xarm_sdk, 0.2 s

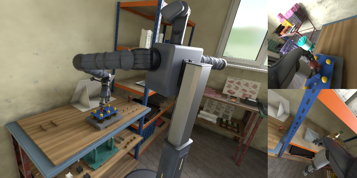R 391 -431 381, 0 0 -100, 100 5 0, 96, tips 15 -12 123, 21 106 124, 4 106 125, -13 107 122, -28 104 102. L 393 258 154, 1 1 -100, 88 -48 0, 27, tips 20 -25 124, 23 -69 125, 6 -66 125, -10 -43 56, -22 -42 51. Base. Camera -451 680 632, 72 -61 -33, -61 -79 12
right.set_servo_cartesian([391.1, -431.0, 380.6, 179.8, -0.1, 92.6])
right.set_gripper_position(850)
right.move_thumb(15.0, -12.1, 123.1)
right.move_index(21.1, 105.7, 124.2)
right.move_middle(4.0, 106.3, 125.3)
right.move_ring(-12.5, 106.7, 121.6)
right.move_little(-28.1, 104.4, 102.2)
left.set_servo_cartesian([393.0, 258.4, 154.2, 179.8, -0.5, 61.3])
left.set_gripper_position(241)
left.move_thumb(20.0, -25.4, 124.3)
left.move_index(22.5, -68.8, 125.1)
left.move_middle(5.6, -66.5, 124.7)
left.move_ring(-10.0, -43.4, 55.6)
left.move_little(-21.8, -41.8, 51.0)
base.move(0.0, 0.0, 0.0)

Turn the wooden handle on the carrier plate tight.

right.set_servo_cartesian([390.8, -430.6, 380.8, 179.8, -0.1, 92.6])
left.set_servo_cartesian([392.6, 259.3, 155.2, 180.1, -0.5, 54.4])
left.set_gripper_position(106)
left.move_thumb(13.9, -53.0, 114.3)
left.move_index(22.5, -54.9, 121.2)
left.move_middle(6.1, -56.7, 121.1)
left.move_ring(-10.3, -42.8, 55.6)
left.move_little(-21.4, -41.9, 51.2)
base.move(0.0, 0.1, 0.0)
